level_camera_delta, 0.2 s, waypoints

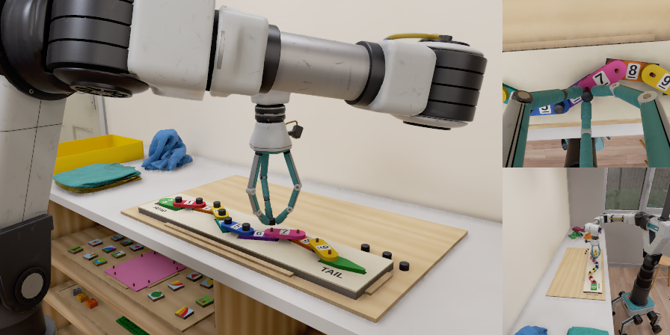R 33 338 843, 0 100 0, 23 0 -97, 13, tips 0 -12 200, 12 7 200, -12 7 199. Base. Camera 409, -1 26 96, 100 2 0

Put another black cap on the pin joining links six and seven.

R499508501500500500487t500504499i494496498m506497498 B500500500
